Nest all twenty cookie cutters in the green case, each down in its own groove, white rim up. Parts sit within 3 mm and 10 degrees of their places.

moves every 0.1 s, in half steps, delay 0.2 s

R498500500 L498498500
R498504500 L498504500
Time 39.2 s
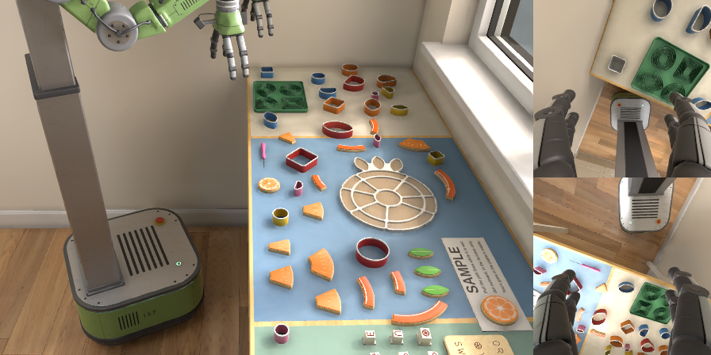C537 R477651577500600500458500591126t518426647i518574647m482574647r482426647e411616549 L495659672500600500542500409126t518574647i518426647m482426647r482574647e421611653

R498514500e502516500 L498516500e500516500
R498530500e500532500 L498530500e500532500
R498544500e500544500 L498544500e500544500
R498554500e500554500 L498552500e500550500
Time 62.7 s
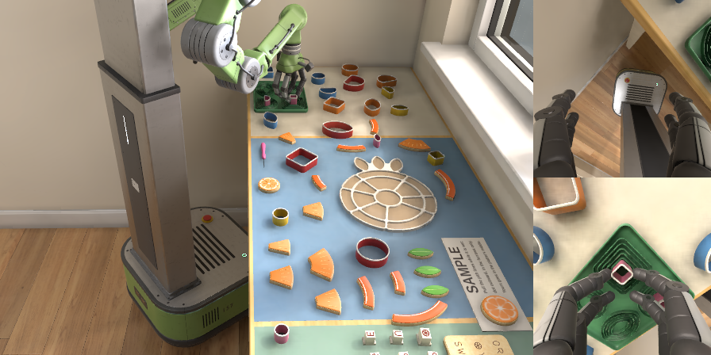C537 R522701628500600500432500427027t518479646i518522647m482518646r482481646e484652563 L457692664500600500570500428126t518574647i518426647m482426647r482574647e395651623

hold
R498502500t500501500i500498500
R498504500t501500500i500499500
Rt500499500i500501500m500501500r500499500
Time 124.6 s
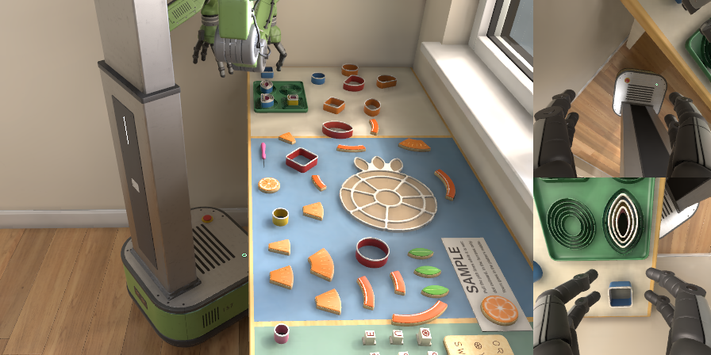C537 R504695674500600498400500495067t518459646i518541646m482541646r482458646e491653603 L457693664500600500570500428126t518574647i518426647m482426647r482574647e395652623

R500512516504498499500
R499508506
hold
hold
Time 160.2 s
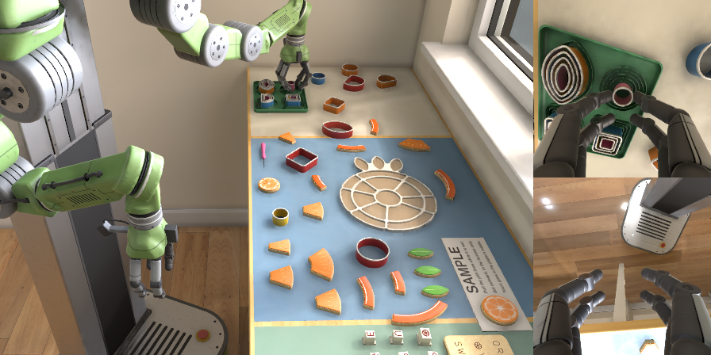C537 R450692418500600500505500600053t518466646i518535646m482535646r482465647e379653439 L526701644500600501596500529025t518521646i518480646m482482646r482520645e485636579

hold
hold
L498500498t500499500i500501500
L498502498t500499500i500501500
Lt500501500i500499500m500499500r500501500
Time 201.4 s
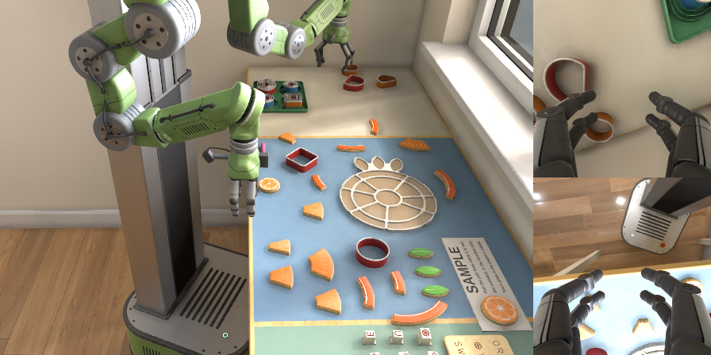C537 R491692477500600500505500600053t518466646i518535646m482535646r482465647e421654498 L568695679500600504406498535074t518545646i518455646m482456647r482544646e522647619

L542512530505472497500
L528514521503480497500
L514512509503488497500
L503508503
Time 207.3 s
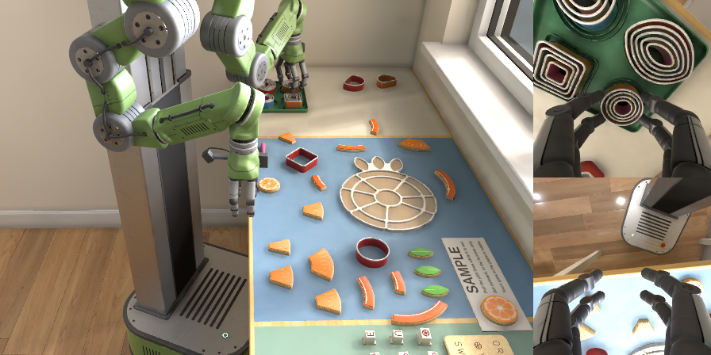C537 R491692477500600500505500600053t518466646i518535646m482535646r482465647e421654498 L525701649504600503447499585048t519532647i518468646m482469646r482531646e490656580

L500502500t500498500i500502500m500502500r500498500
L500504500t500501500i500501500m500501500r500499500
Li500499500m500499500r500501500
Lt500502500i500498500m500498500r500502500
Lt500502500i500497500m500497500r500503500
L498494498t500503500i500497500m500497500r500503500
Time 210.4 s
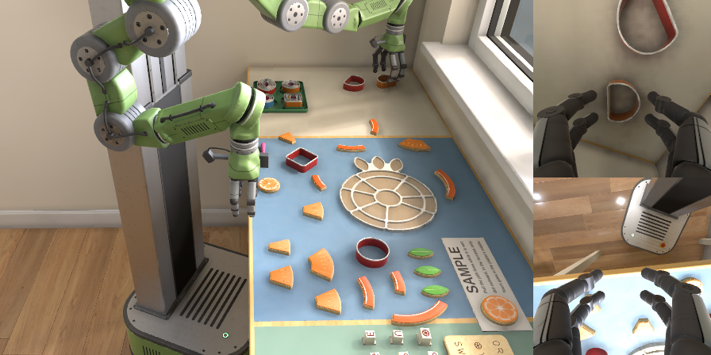C537 R491692477500600500505500600053t518466646i518535646m482535646r482465647e421654498 L610698666499600500460500592071t519543647i518457647m482456646r482543646e547631622

hold
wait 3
L496498499
L494496499
hold
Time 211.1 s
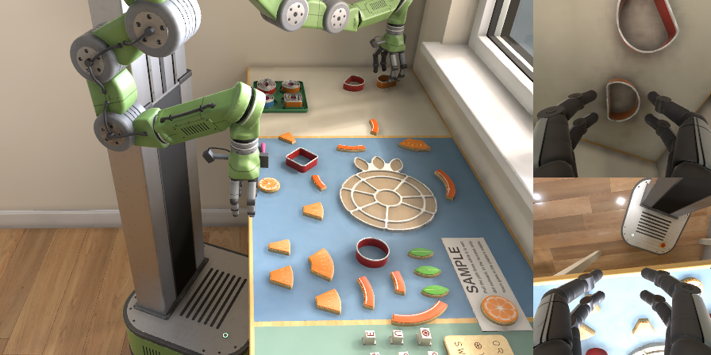C537 R491692477500600500505500600053t518466646i518535646m482535646r482465647e421654498 L610698666500600500460500592071t519543647i518457647m482456646r482543646e547631622

hold
hold
L498512500t500494500i500506500m500506500r500494500
L498524500t500489500i500511500m500511500r500488500
L496522499502500500500t500488500i500512500m500512500r500488500
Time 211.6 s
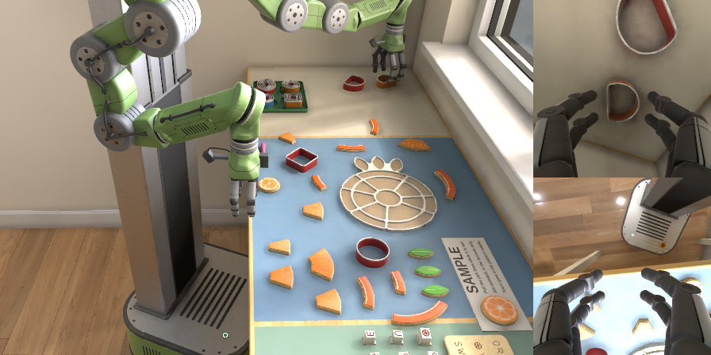C537 R491692477500600500505500600053t518466646i518535646m482535646r482465647e421654498 L610698666500600500460500592070t519543647i518457647m482457646r482543646e547632622

L498510500t500499500i500502500m500502500r500498500
Lt500497499i500505499m500505499r500495499
Lt500497500i500502500m500502500r500498500
Lt500495500i500505500m500505500r500496500
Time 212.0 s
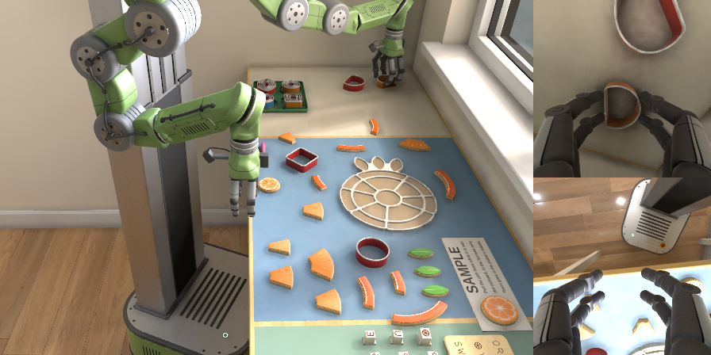C537 R491692477500600500505500600053t518466646i518535646m482535646r482465647e421654498 L610703667499600501460499592051t519534647i518466647m482466646r482533646e547632621

Lt500499500i500502500m500502500r500498500
Li500503500m500503500r500497500
Lt500499499
L496494499
L496488499
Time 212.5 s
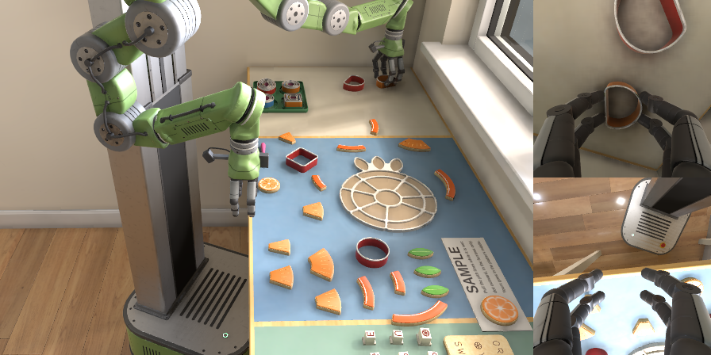C537 R491692477500600500505500600053t518466646i518535646m482535646r482465647e421654498 L610702667500600501460499592046t519531646i518469647m482469646r482531646e547633621

L498474500
L497462497i500502499
L487460495500506498500
L470468489500514500500
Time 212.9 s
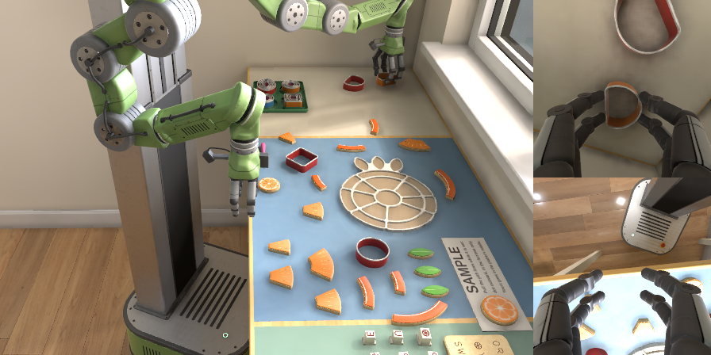C537 R491692477500600500505500600053t518466646i518535646m482535646r482465647e421654498 L610698667500600501460499592046t519531646i518469647m482469647r482531646e547632621

L448476484500524500500
L430482476498534500500
L407490468498544502500
L391494465500550502500
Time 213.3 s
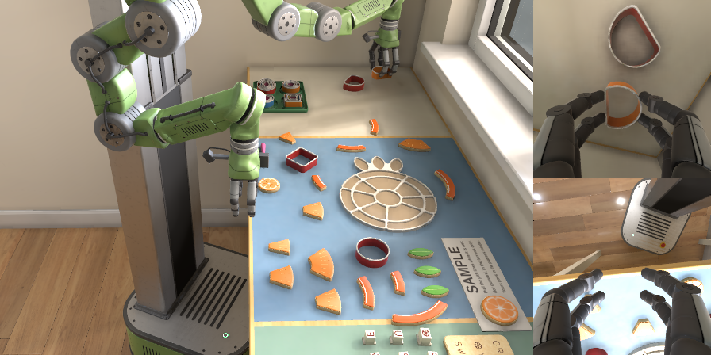C537 R491692477500600500505500600053t518466646i518535646m482535646r482465647e421654498 L600693663501600501475499597046t519531646i518469646m482469647r482531646e538638617

L380498460500552502500
L372500458500554502500
L369502455500554502500
L369502455500554502500
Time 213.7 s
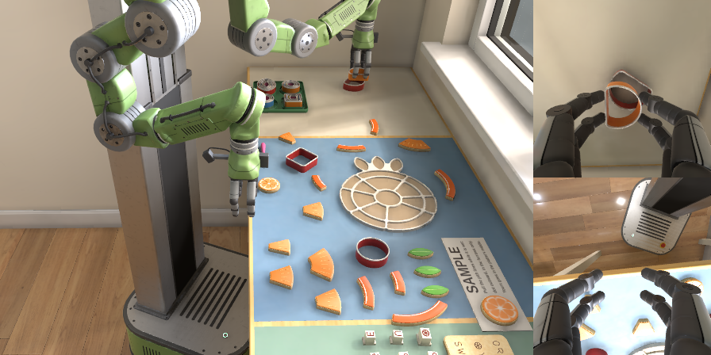C537 R491692477500600500505500600053t518466646i518535646m482535646r482465647e421654498 L576692655501600501512499599046t519531646i518469646m482469647r482531646e519647605

L371500454499554504500
L371500452497554503500t500499500
L372502448497554503500
L375502445500554502500e422496412
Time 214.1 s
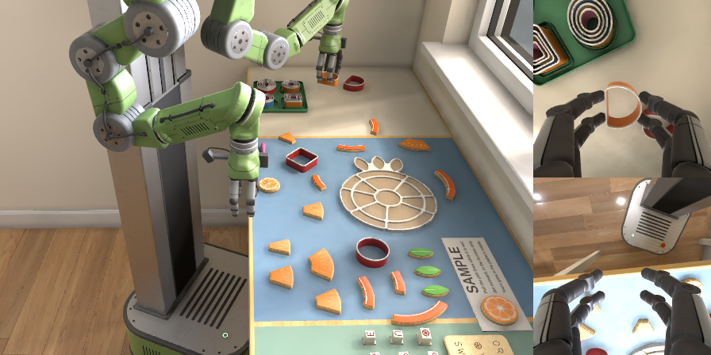C537 R491692477500600500505500600053t518466646i518535646m482535646r482465647e421654498 L550692646501600501549499587046t519531646i518469646m482469647r482531646e498648590

L382502444500554502500e434504413
L389502446499554504500i500502500e446504414
L401502449499554504500e461500421
Re500500500 L414502456500554502500e473504428
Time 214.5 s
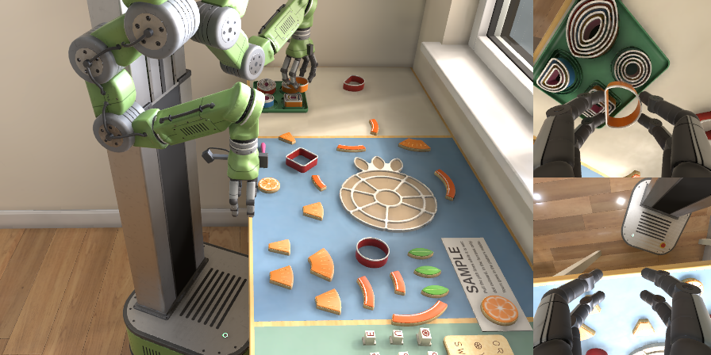C537 R491692477500600500505500600053t518466646i518535646m482535646r482465647e421655498 L525692635502600501578498562046t519531646i518469646m482469647r482531646e484648571

L428502463500554502500
L440502468499554504500
L454504475497548503500
L467504484498540502500
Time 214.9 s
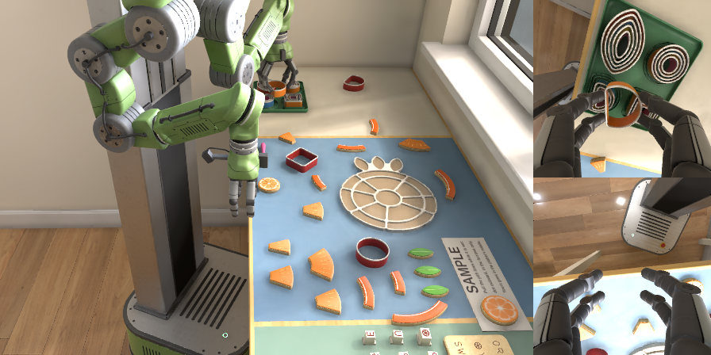C537 R491692477500600500505500600053t518466646i518535646m482535646r482465647e421655498 L509692626501600501596499528046t519531646i518469646m482469647r482531646e480649557

L480504489500530502500
L487506493500520502500m500503499r500497499
L493508496500510502500
L496506499500504500500
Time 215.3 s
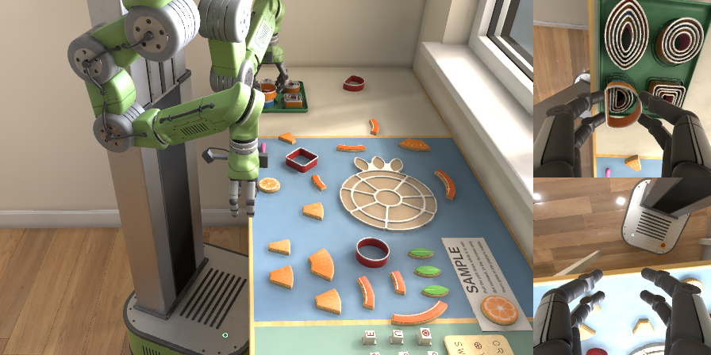C537 R491692477500600500505500600053t518466646i518535646m482535646r482465647e421655498 L504693624500600500600500505046t519531646i518469646m482469647r482531646e481650553

hold
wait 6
L502502500
hold
hold
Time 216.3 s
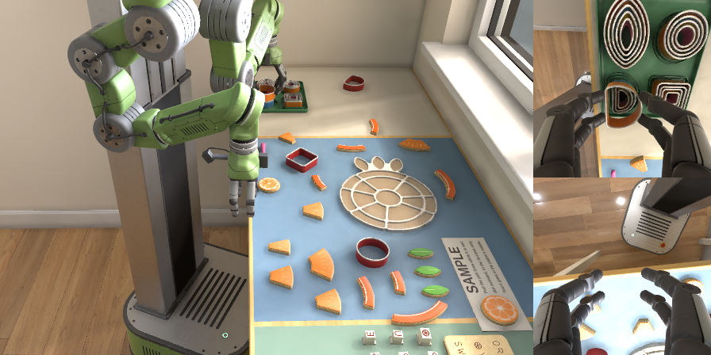C537 R491692477500600500505500600053t518466646i518535646m482535646r482465647e421655498 L504693623500600500600500503046t519531646i518469646m482469646r482531646e481650553

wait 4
L500508502
L500518502
L502524502
L502526500
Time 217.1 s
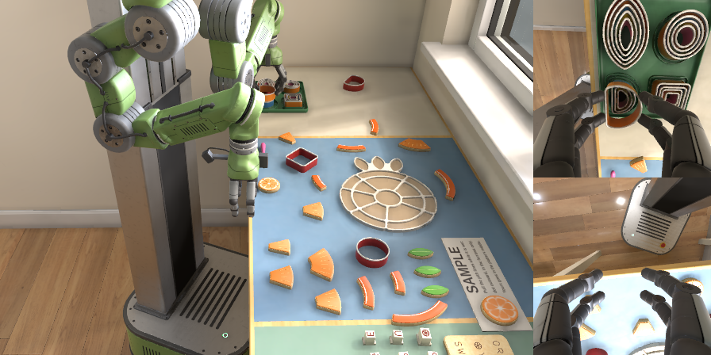C537 R491692477500600500505500600053t518466646i518535646m482535646r482465647e421655498 L504695624501600500600499503046t519531646i518469646m482469646r482531646e481651553

L500522500
L498516500
L500510500
L500506500
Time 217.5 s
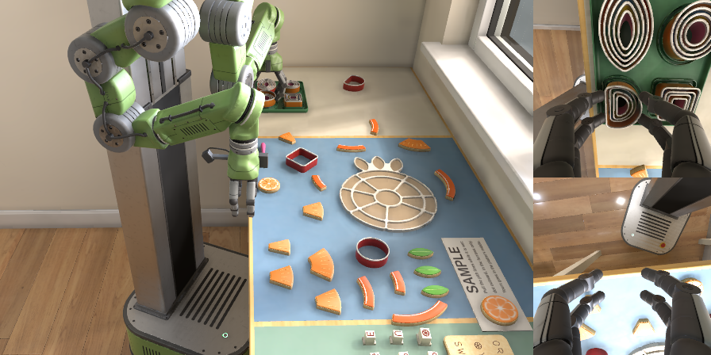C537 R491692477500600500505500600053t518466646i518535646m482535646r482465647e421655498 L504700624500600500600500503046t519531646i518469646m482469646r482531646e481654552

hold
hold
hold
L500502500i500501500m500501500r500499500
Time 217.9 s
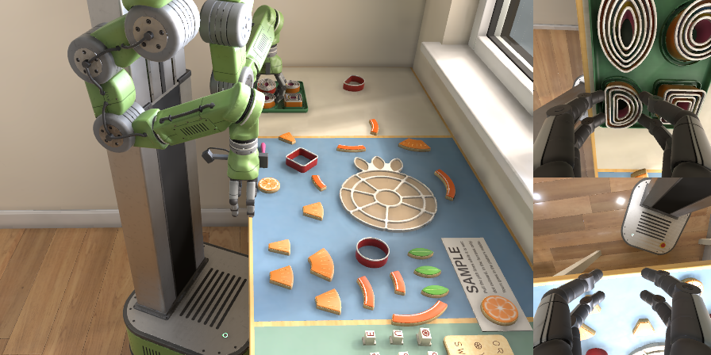C537 R491692477500600500505500600053t518466646i518535646m482535646r482465647e421655498 L504701624501600500600499503046t519531646i518469646m482469646r482531646e481654552

L500504500t500499500i500501500m500501500r500499500
Lt500501500i500499500m500499500r500501500
Lt500502500i500498500m500498500r500502500
Lt500503500i500497500m500497500r500503500e501508504
L500496500t500503500i500497500m500497500r500503500
L500480500t500509500i500491500m500492500r500509500
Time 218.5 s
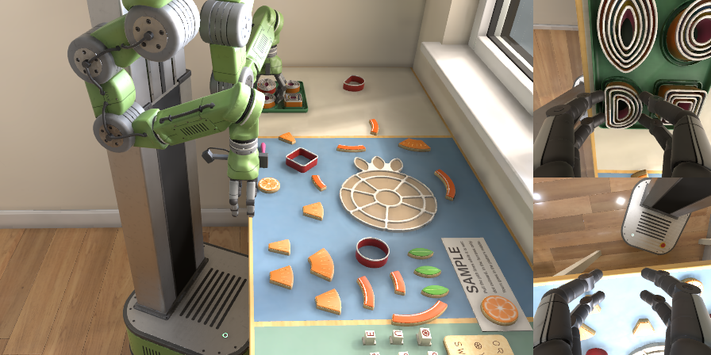C537 R491692477500600500505500600053t518466646i518535646m482535646r482465647e421655498 L504701624500600500600500503048t519532646i518468646m482468646r482532646e481655552

L500468500t500510500i500490500m500490500r500510500e502494509
L500468500e504496511
L502476500e502496509
L502486500e501496504
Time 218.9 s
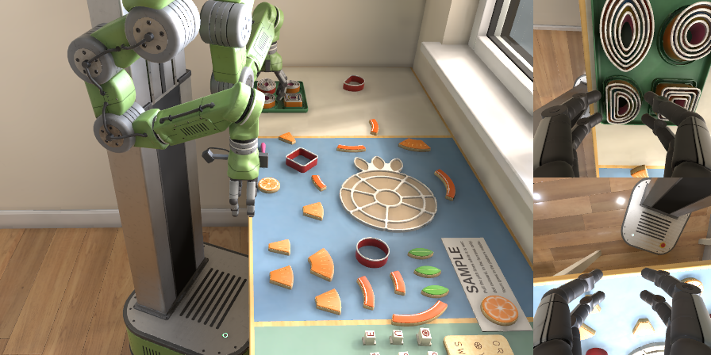C537 R491692477500600500505500600053t518466646i518535646m482535646r482465647e421655498 L504697624501600500600499503067t519542646i518459646m482459646r482541646e481654553

Le502498502
hold
hold
L509500506500504500500t500505500i500495500m500495500r500505500
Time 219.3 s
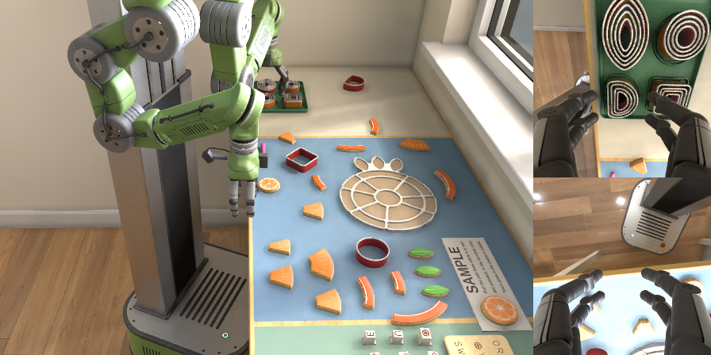C537 R491692477500600500505500600053t518466646i518535646m482535646r482465647e421655498 L504694624501600500600499503071t519543646i518457646m482457646r482543646e481654554

L524500512500510500500t500506500i500494500m500494500r500506500
L545498520500514500500
L561500530500518500500
L579500539500520500500
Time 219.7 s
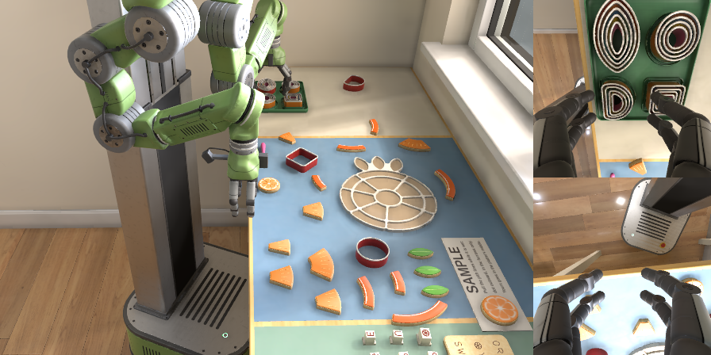C537 R491692477500600500505500600053t518466646i518535646m482535646r482465647e421655498 L509694626500600500600500497081t519549646i518452646m482452646r482548646e481654558

L594500544500520500500
L606498549500520498500e544500586
L611498554500520498500e555490584
L615498555500520498500e565490585
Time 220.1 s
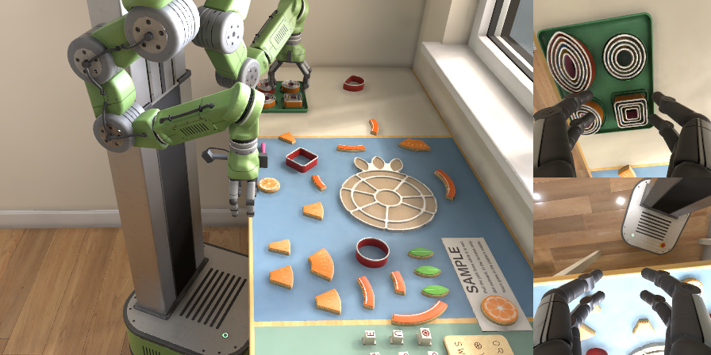C537 R491692477500600500505500600053t518466646i518535646m482535646r482465647e421655498 L528695635499600499599501483082t519549646i518451646m482451646r482549646e486655575

L615498555500520498500e574496581
L615500555500520498500e579496578
L615498555503520497500
L607498551503520497500
